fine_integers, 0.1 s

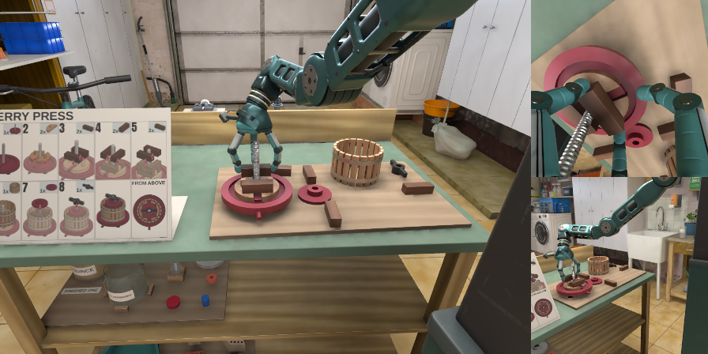R 552 149 93, -8 1 -100, 39 -92 -4, 74, tips 0 -51 152, 29 17 151, -45 26 152. Base. Camera -198 272 458, 86 -17 -47, -20 -98 0
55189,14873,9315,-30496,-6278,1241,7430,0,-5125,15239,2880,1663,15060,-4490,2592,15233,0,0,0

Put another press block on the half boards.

55181,14817,8205,-30480,-6362,1236,5977,0,-4046,15146,2815,1629,15064,-2889,2192,15033,-16,0,-2
